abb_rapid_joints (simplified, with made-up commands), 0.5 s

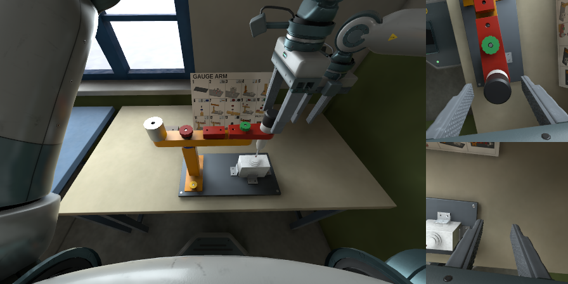R joints 127 55 -120 114 -71 83 54, 531 -329 219, 0 0 -100, -3 -100 0, 46. L joints 123 -4 -92 94 122 -84 6, 431 -162 314, 0 0 -100, 100 1 0, 80. Torso joints 654. Base. Head 0 50. Camera 132 -3 566, 64 0 -77, 0 -100 0
T_ROB_R: MoveAbsJ [126.7,54.9,-119.9,113.6,-71.1,83.2,53.8], v10, fine, tool0;
T_ROB_R: g_MoveTo 45.8;
T_ROB_L: MoveAbsJ [122.9,-3.9,-92.1,93.5,122.4,-84.2,5.6], v10, fine, tool0;
T_ROB_L: g_MoveTo 80.1;
Set_torso [653.6];
Set_base [0.0,0.0,0.0];
Set_head [0.0,49.9];

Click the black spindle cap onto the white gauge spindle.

T_ROB_R: MoveAbsJ [126.7,54.7,-119.9,113.6,-71.0,83.2,53.9], v10, fine, tool0;
T_ROB_L: MoveAbsJ [127.7,5.5,-88.3,96.5,127.7,-90.6,2.3], v200, fine, tool0;
Set_base [-0.1,0.0,0.0];
